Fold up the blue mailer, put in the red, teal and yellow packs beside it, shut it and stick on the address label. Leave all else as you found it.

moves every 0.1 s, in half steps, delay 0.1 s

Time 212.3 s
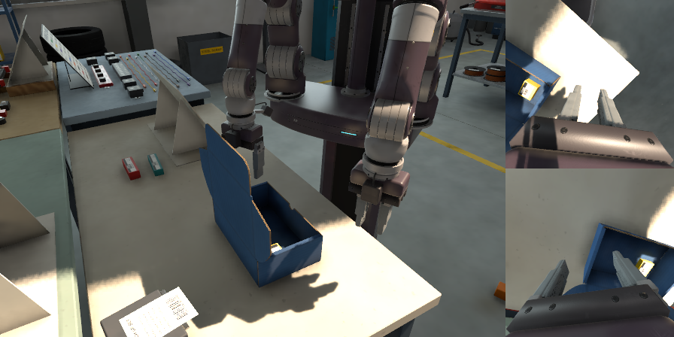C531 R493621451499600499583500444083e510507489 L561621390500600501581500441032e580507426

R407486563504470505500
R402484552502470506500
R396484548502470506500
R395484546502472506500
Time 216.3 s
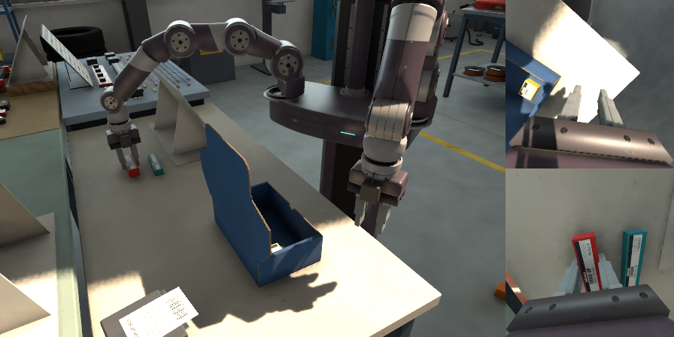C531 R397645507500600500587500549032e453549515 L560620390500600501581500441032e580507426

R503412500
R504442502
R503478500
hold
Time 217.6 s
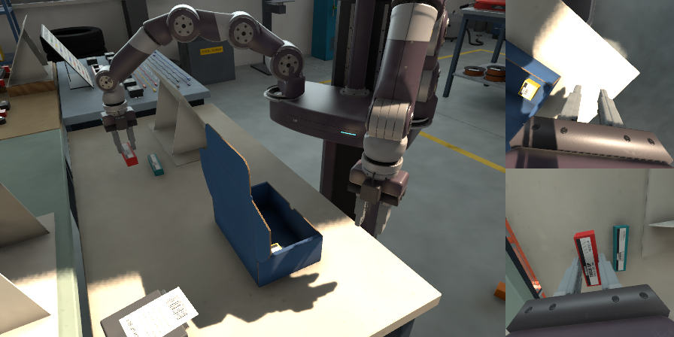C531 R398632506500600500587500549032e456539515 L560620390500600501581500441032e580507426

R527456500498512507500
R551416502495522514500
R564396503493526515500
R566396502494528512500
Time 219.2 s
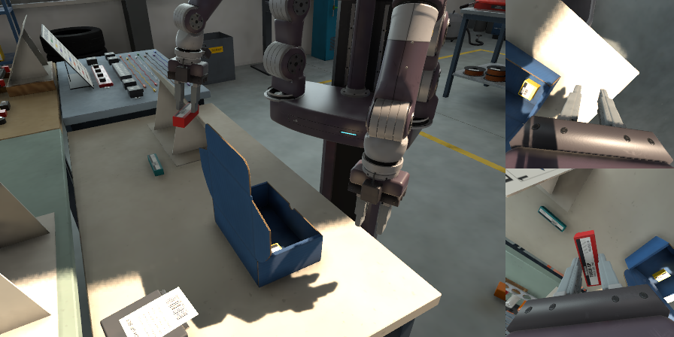C531 R458590482485599497596514475032e513495517 L561621390500600501581500441032e580507426

R597500432492526489500e521492492
R598500434492526489500e517496490
R597500432493526490500e515498487
R595502431495528489500e510502480
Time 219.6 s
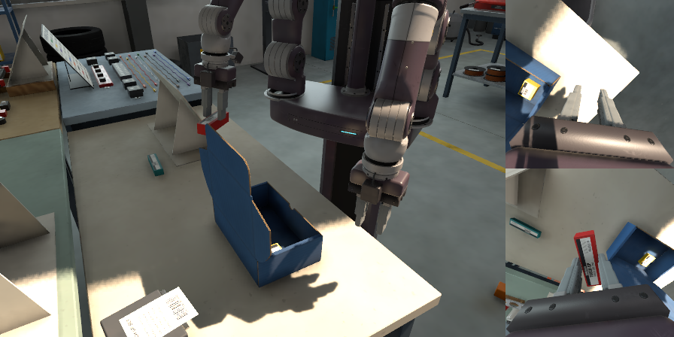C531 R479590467490599494589506456032e518493515 L561620390500600501581500441032e580507426

R590510427495528489500e505506466
R582522423495530489500e501512450
R567536419496530491500e495520432
R553550417499530491500e493530416
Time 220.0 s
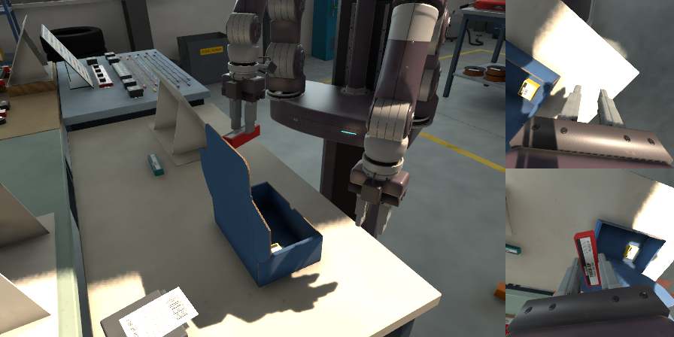C531 R497594450495600494578500437032e520495508 L561621390500600501581500441032e580507426

R538564416500530493500e489542404
R523574419501530494500e489552399
R511580423502528496500e487560401
R506580426503528498500e488570405
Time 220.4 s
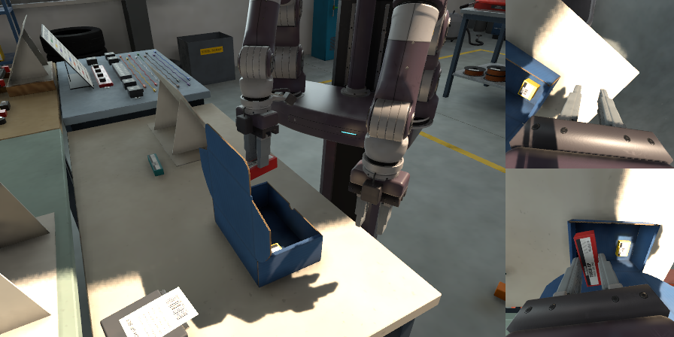C531 R504609432498600497562498421032e518503487 L561621390500600500581500441032e580507426

R505574432503524498500e490570418
R504568440502520499500e492568431
R502574459499516498500e493564443
R501580477499510498500e493562453
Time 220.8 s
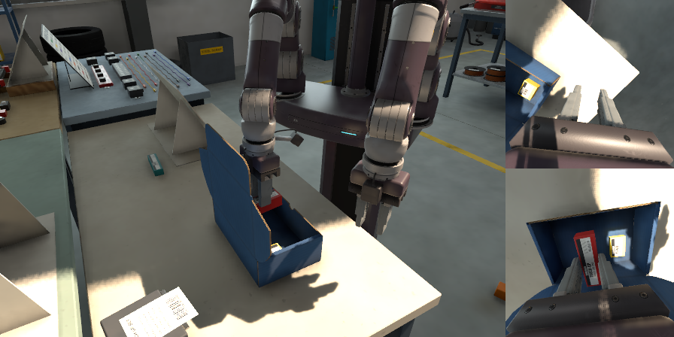C531 R505625418500600501547501412032e516518469 L561621390500600500581500441032e580507426

R501584492e492558461
R500584500e492556466
R500572503
R500554503498500501511
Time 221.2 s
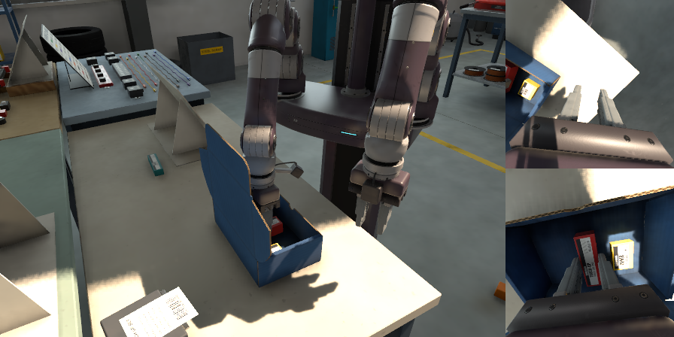C531 R505643416500600501545501411032e514531460 L561620390500600501581500441032e580507426

R500532503
hold
hold
hold
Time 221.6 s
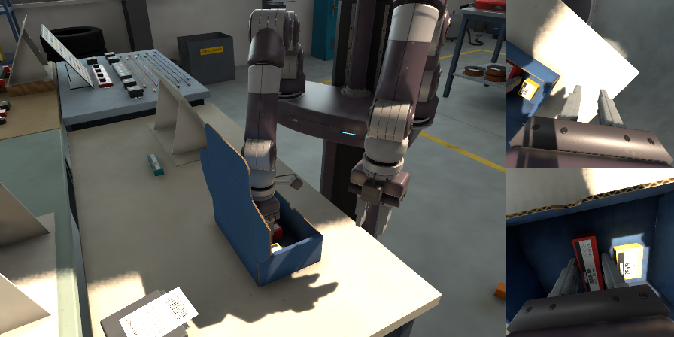C531 R505649416500600500545500411043e513536458 L561621390500600501581500441032e580507426

hold
hold
hold
R497500502
hold
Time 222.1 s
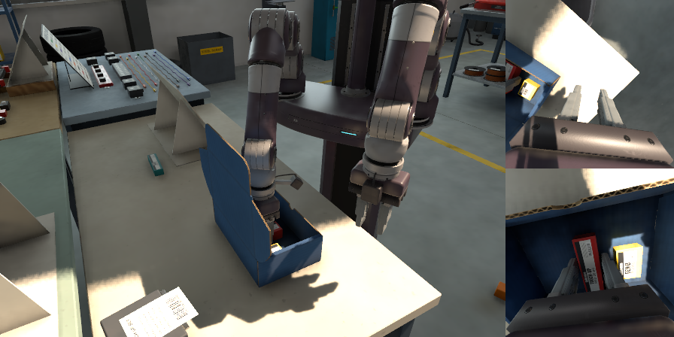C531 R505649416500600500545500411043e513536458 L561621390500600501581500441032e580507426

hold
hold
R501454502
R500408503
R499390508500502500500
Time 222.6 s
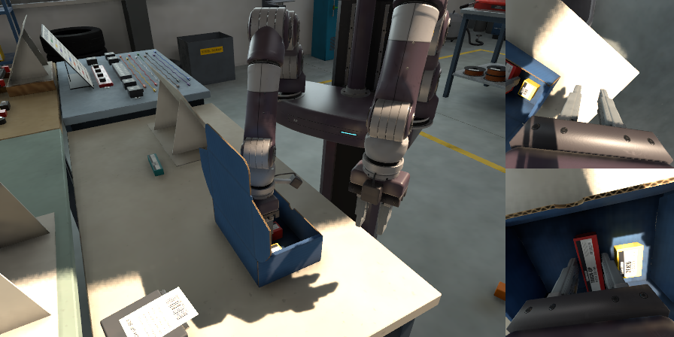C531 R504646416500600500545500411043e514534459 L561621390500600501581500441032e580507426

R494400519501506502500
R481432549502518503500
R468468582504530505536
R463486601505536506500
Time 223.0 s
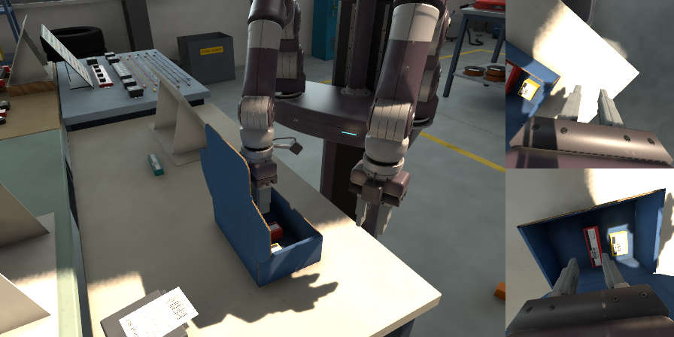C531 R503626421498600500539500408043e514519469 L561621390500600501581500441032e580507426

R462492607504536509500
R462496607504536509500
R463496606506538508500
R462496604506538508500
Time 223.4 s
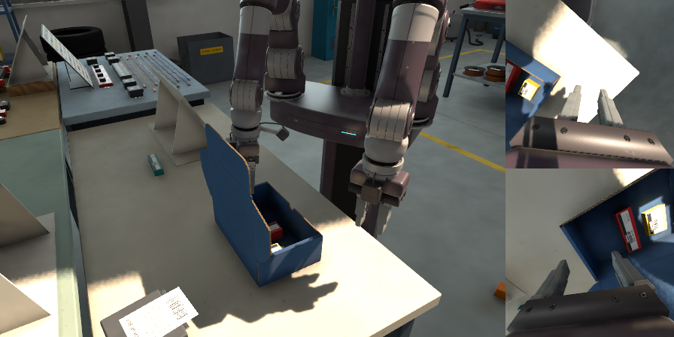C531 R494624443493600502513503401079e512511480 L561621390500600501581500441032e580507426

R460496605504536509500
R458496605504538509500
R453498601504540509500
R442500594506540508500
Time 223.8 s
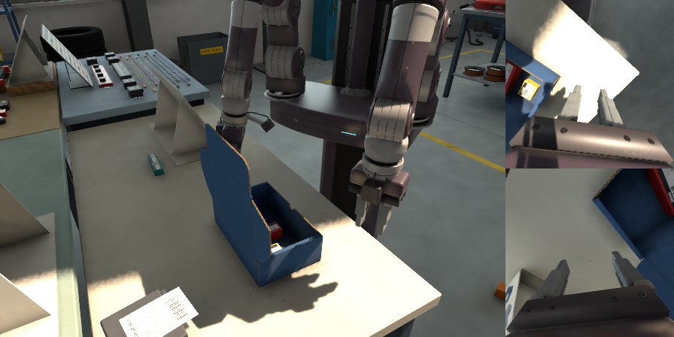C531 R485624464489599507485505401079e508506490 L561621390500600501581500441032e580507426

R434502585506540508500
R424506575505540511500
R414508565505540511500
R407510555505540511500
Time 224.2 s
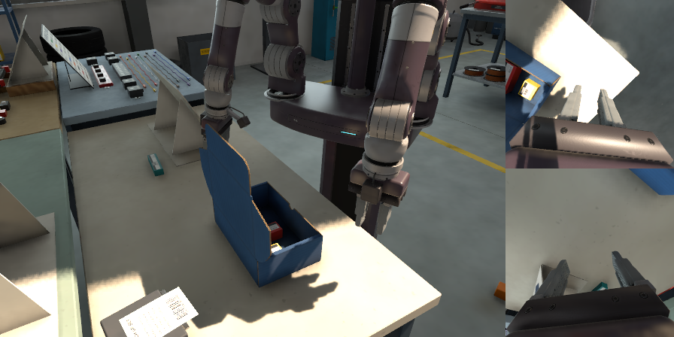C531 R471625482487598513456506410079e501506498 L561621390500600501581500441032e580507426

R404512545505540511500
R399512539505538511500
R398512537504536509500
R398514537503536510500
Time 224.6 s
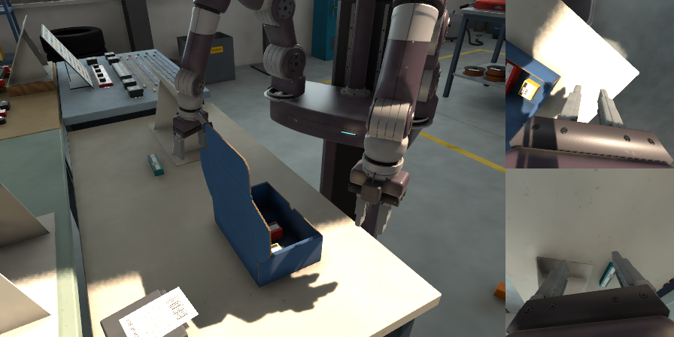C531 R450628492487597520431505427079e488512500 L561621390500600501581500441032e580507426

R400514536504538512500
R400512536505538511500
R406512534504534509500
R441508521501520509500
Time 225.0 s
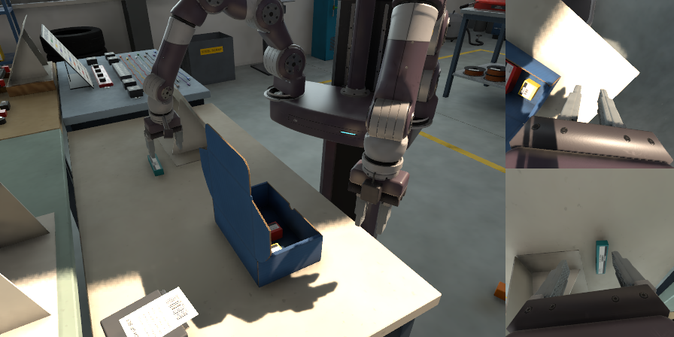C531 R428631500488596526414503450079e475521502 L561620390500600500581500441032e580507426

hold
hold
R503496500501500502500
hold
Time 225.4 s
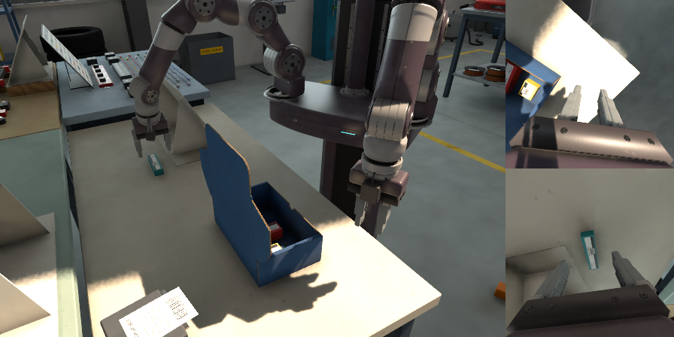C531 R421632503487595528410500457079e471525503 L561620390500600500581500441032e580507426

hold
R504498485500504500497
R507498473500508500500
R507498480
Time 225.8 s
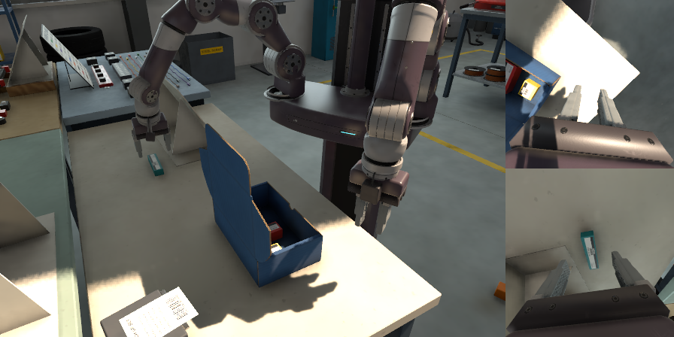C531 R421632501487595528409500459076e471525502 L560620390500600501581500441032e580507426

hold
hold
R501498502
hold
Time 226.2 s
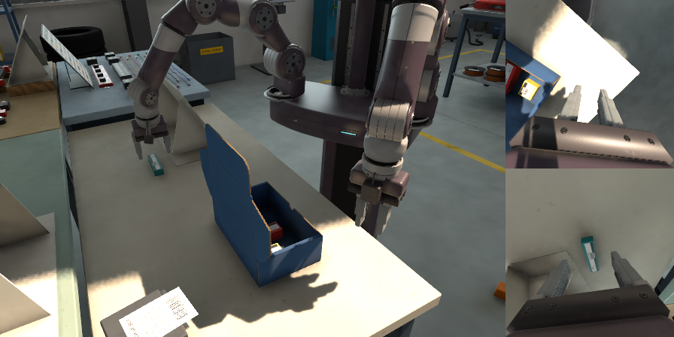C531 R422632499488595529408500461076e471526501 L561620390500600501581500441032e580507426

hold
hold
hold
R503498500
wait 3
R492514523500500500482
R483534545
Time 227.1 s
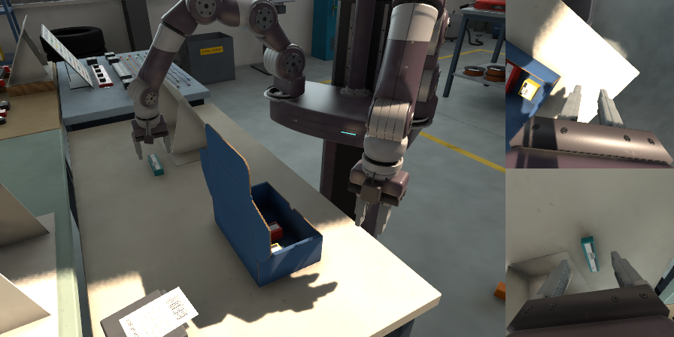C531 R422632499488595529408500461076e471526501 L561620390500600501581500441032e580507426

R483550547
R487554537
R493552525
R497544517
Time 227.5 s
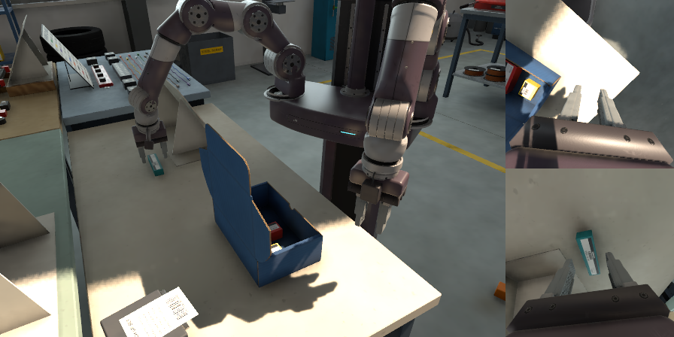C531 R418642507488595529408501461058e466533504 L560620390500600500581500441032e580507426

R499526508
hold
hold
R503496500498500501463
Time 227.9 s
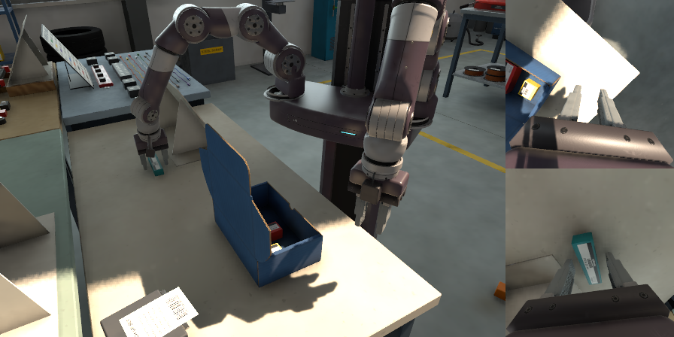C531 R417648509488595529408501461058e463538505 L561620390500600501581500441032e580507426

hold
hold
hold
R501494502
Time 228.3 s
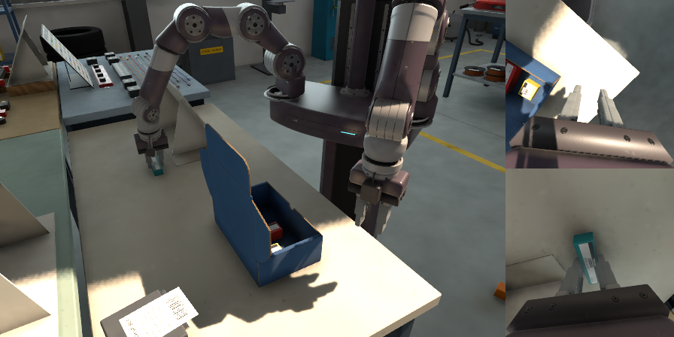C531 R417648509488595528408500461029e463537505 L561620390500600501581500441032e580507426

R501470502500500500492
R503442500
R502420499
R503416500
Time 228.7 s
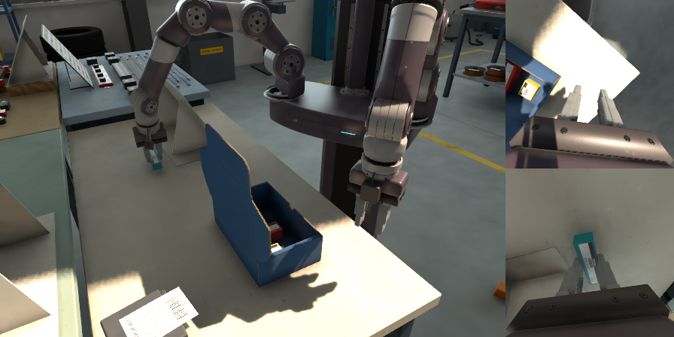C531 R417640509488595528408500461028e465533506 L560620390500600501581500441032e580507426

R503442500
hold
R500496500
hold
